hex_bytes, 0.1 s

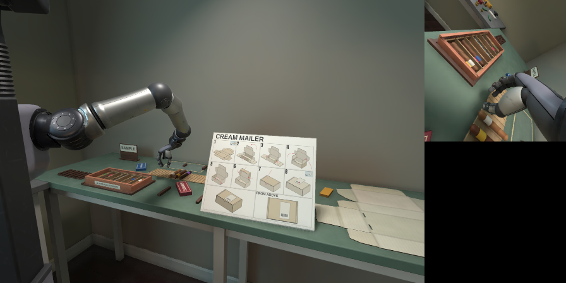R -230 330 1035, -2 100 -3, -93 -1 37, 22, tips 13 22 105, 20 57 106, 6 56 106, -8 34 55. Base. Camera 411, 0 20 98, 100 -1 0

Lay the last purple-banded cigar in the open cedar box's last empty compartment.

79E75E8698067ED7FBBAE800800800800800800800800800800800800800800800
